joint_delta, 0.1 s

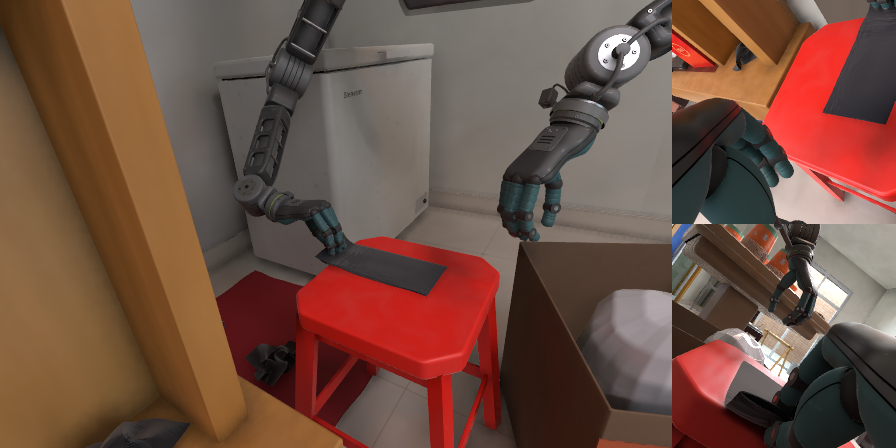R joints -17 37 -9 71 133 -66 -125, 333 -298 482, 29 57 -77, 34 69 64, 0, tips 15 36 125, 22 50 125, 4 50 126, -13 47 122. L joints 77 27 -118 100 42 -33 37, 453 12 578, 6 12 -99, -47 88 8, 38, tips 14 -20 124, 21 -73 125, 4 -74 125, -13 -73 122. Torso joints 180. Base. Camera 949 -189 819, -89 -16 -42, -13 99 -9

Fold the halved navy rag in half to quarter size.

R442590485676447654631500t502515495i498491496m500495497r500500500 L502501500500502500499499t500500500i500500500m500501500r500500500 B500500500
